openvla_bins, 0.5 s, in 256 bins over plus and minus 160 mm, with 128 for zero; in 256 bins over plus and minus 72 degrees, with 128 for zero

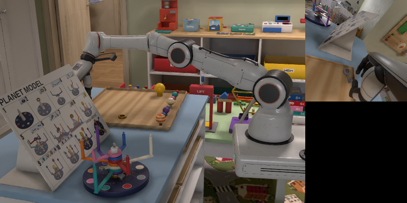R -308 22 1589, -1 96 27, -59 21 -78, 11, tips 25 44 154, 25 90 157, 9 62 105, -14 57 93, -30 56 84. Base. Camera 590, -2 -94 -33

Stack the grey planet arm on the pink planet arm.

129 156 137 128 128 128 21 128 128 128 128 128 128 128 128 128 128 128 128 128 128 128 128 128 128
